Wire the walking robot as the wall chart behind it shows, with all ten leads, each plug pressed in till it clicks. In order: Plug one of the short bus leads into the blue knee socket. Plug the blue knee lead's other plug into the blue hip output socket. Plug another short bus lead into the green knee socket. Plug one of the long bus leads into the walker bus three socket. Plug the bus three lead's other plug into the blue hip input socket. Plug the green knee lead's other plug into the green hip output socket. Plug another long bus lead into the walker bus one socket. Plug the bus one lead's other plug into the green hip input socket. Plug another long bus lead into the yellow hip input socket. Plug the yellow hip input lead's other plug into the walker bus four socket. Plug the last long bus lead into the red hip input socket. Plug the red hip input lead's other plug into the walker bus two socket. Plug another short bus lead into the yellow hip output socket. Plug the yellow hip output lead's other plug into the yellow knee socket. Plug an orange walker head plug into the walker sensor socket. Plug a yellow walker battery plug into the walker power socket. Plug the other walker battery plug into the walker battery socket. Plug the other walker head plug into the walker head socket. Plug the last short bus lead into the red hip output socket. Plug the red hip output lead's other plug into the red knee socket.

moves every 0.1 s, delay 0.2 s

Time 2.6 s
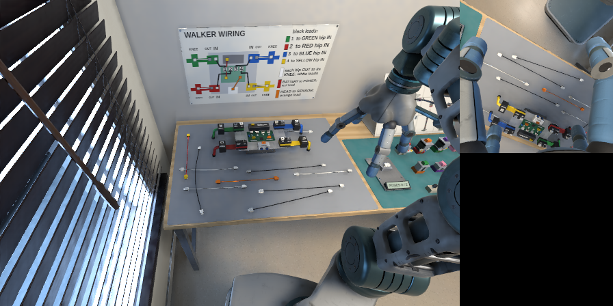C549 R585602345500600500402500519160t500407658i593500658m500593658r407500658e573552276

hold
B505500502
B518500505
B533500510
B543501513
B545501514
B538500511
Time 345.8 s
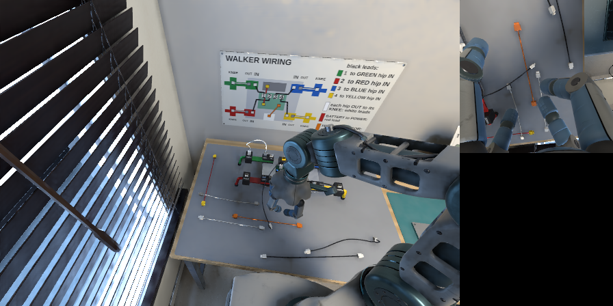C549 R540655329500600500410500456089t500407658i520500658m500516658r450500666e576553278

R500507502499483501500r514500498
R501510503499473500500r511500498
R501513504500466500500r508500498
R501514505501462500500r505500498e494505508
R501515505500461500500r503500498e495505507
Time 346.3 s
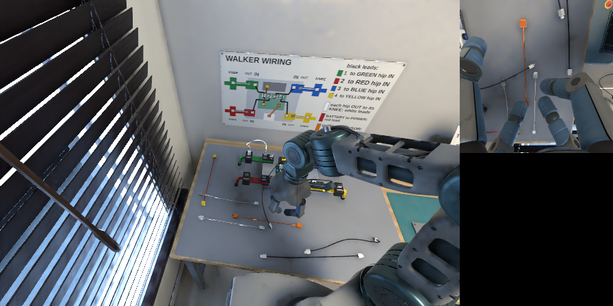C549 R541659330500600499433499426090t500406658i520500658m500516658r471500663e574554281

R501514504500460500500r503500498
R501515505500461501500r503500498
R501520504501467501500r503500498
R501526503501475500500r503500498
R500531502500485500500r503500498
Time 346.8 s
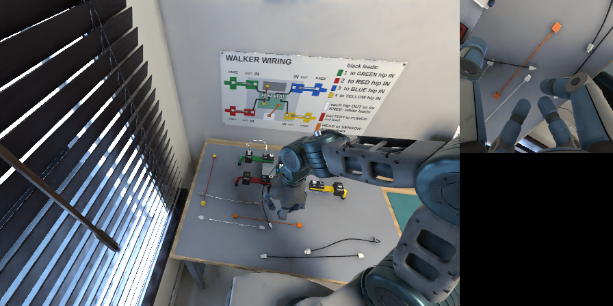C549 R541668333499600499496499400090t500406658i520500658m500516658r476500660e571556287

R500535501500493500500r503500498
R500536500
R500536499r501500499
R500534499
R501528500e490517515
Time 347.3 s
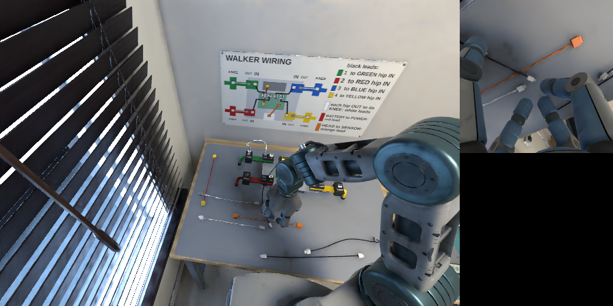C549 R541684333500600499511499401090t500406658i520500658m500516658r480500658e563562299

R501516500
R500505499
hold
hold
R496502501501497500500
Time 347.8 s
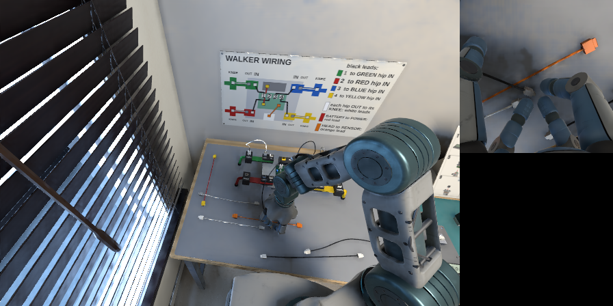C549 R541695333500600499511499401090t500406658i520500658m500516658r480500657e560567303

R491504503501494500500
R489505504501493500500
R490505504501494500500
R494505502
R498504501500499500500
